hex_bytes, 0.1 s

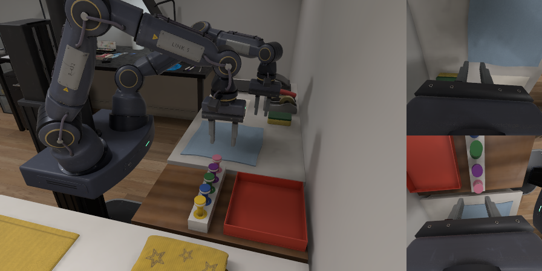R 54 396 648, 0 100 0, -96 1 27, 50. L 220 444 931, -4 100 -3, -96 -3 27, 26. Base. Camera 529, 0 51 86, 100 1 0

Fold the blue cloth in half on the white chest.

72B7548088047FC813C467F77FA87F8197EC809C3A800800800
